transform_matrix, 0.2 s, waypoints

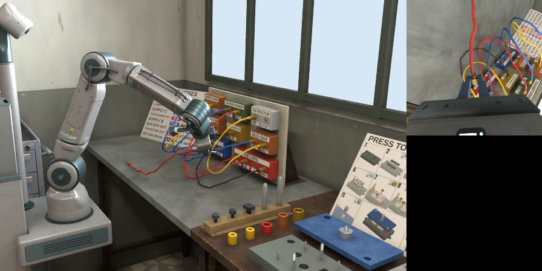R 492 -208 175, 45 52 -73, 23 72 65, 15. Base. Camera -266 -1459 611, 50 83 -25, 86 -51 0
matrix: -0.861 0.229 0.455 0.492 0.464 0.720 0.515 -0.208 -0.210 0.655 -0.726 0.175; gripper: 0.015
base: 0.000 0.000 0.000

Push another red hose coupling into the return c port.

matrix: -0.859 0.084 0.505 0.509 0.421 0.675 0.606 -0.236 -0.290 0.733 -0.615 0.153; gripper: 0.000
